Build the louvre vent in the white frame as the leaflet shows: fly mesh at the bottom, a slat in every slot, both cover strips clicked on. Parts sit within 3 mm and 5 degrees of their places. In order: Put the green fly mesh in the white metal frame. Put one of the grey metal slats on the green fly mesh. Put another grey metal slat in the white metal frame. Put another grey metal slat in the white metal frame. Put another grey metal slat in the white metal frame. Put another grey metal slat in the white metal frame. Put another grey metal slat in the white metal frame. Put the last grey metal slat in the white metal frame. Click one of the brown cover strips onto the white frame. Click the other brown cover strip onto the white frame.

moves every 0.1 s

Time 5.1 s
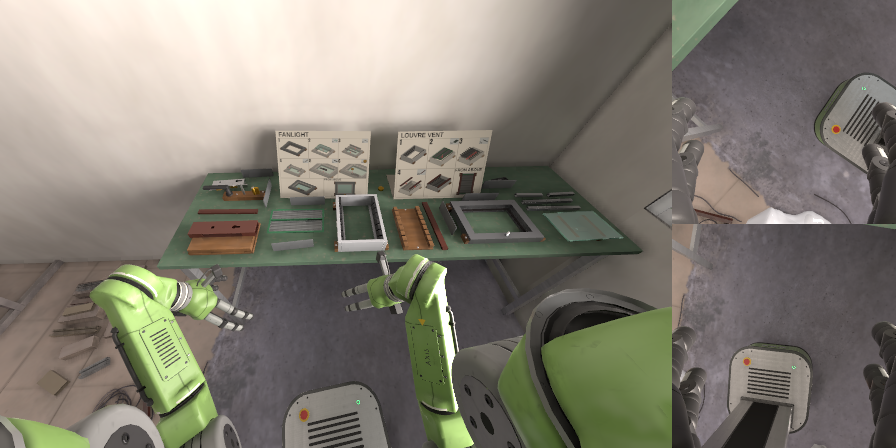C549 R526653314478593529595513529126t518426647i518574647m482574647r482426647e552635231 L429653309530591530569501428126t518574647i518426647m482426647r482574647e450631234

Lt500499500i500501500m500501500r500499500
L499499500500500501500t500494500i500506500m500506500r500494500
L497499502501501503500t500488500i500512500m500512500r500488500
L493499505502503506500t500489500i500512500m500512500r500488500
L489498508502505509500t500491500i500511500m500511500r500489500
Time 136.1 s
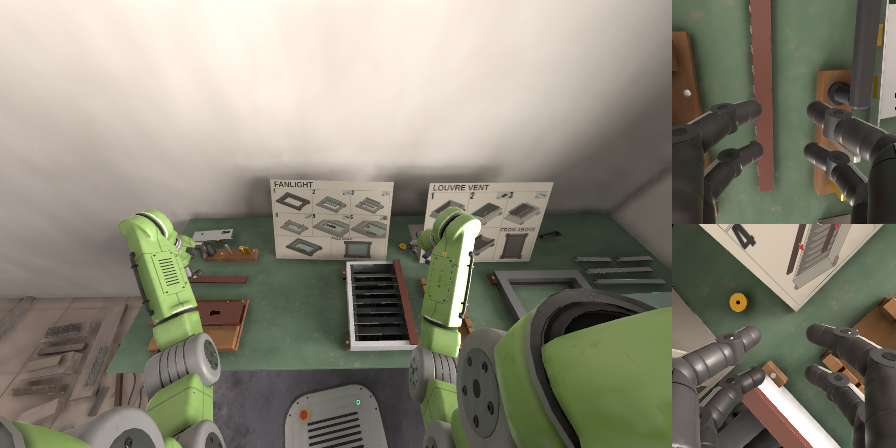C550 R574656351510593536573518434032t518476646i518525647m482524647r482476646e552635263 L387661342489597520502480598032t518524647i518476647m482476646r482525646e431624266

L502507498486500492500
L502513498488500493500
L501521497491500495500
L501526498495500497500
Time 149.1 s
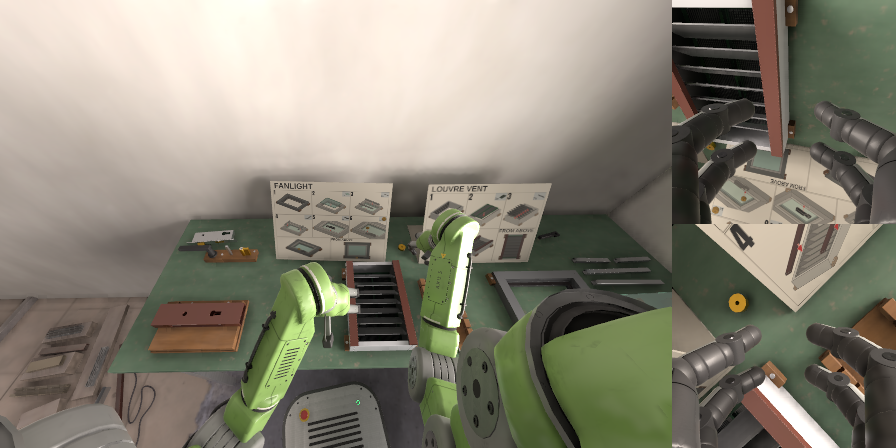C549 R574658351509593536573518434032t518476646i518525647m482524647r482476646e551637263 L503646305521593529402521503044t519530646i518470646m482470647r482530647e455636238

done
